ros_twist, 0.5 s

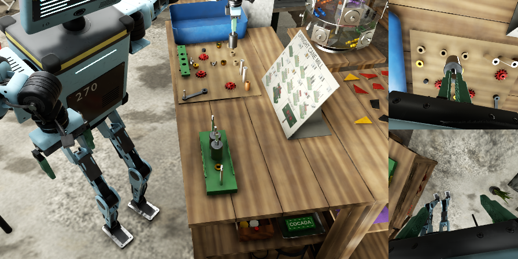R 408 -302 390, 0 0 -100, 0 -100 0, 110. L 168 792 196, 0 1 -100, 65 -76 0, 9. Base. Camera 999 -503 1012, -47 53 -71, 78 63 -4

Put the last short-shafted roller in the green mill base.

right_twist: {linear: {x: 0.000, y: 0.000, z: 0.000}, angular: {x: 0.00, y: 0.00, z: 0.00}}
right_gripper: {position: 0.110}
left_twist: {linear: {x: 0.116, y: -0.198, z: 0.078}, angular: {x: 0.00, y: 0.00, z: -0.37}}
left_gripper: {position: 0.000}
cmd_vel: {linear: {x: 0.000, y: 0.000}, angular: {z: 0.000}}
